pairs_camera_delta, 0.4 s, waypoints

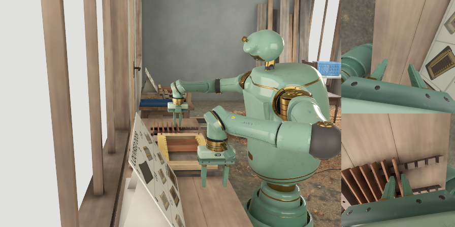R 38 58 1699, -3 96 27, 100 1 7, 18. L 140 222 962, -2 96 27, -100 0 -7, 56. Base. Camera 553, 2 -96 -27

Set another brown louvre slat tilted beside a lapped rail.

R: position x=+0 y=+0 z=+1 rotation rx=-0.3 ry=+0.1 rz=-0.4 grip=-18 | L: position x=+0 y=+0 z=+0 rotation rx=-0.2 ry=+0.7 rz=+0.0 | base forward=+0 left=+1 turn_left=+0.0
